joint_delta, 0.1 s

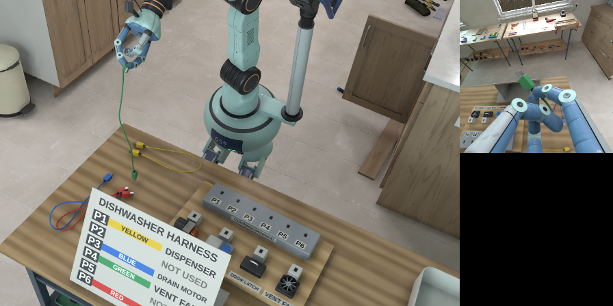R joints 20 -6 67 25 54 105, 546 -85 537, 84 4 -54, -31 -79 -53, 11, tips 0 28 102, 6 -2 142, -6 -2 141. Torso joints 152. Base. Camera 1393 563 1333, -64 -25 -72, -45 89 9

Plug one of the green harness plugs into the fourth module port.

R499482562497506508512t500500500i480498486m520498487 B500500500
